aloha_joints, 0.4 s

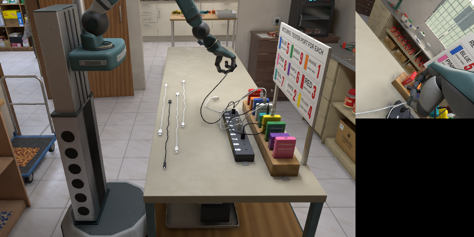R joints -1 37 112 -10 -7, 632 26 202, 7 -7 -100, 99 12 6, 0, tips 18 35 106, 19 55 108, 7 45 63. Torso joints 800. Base. Camera 438 -1291 639, -3 89 -45, 100 2 -1
[-0.026, 0.654, 1.959, -0.179, -0.122, 0.00, 0.018, 0.035, 0.106, 0.019, 0.055, 0.108, 0.007, 0.045, 0.063, 0.800, 0.000, 0.000, 0.000]

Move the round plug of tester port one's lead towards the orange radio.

[0.013, 0.805, 1.687, -0.142, -0.534, 0.00, 0.019, 0.045, 0.101, 0.021, 0.045, 0.102, 0.007, 0.045, 0.063, 0.800, 0.000, 0.000, 0.000]
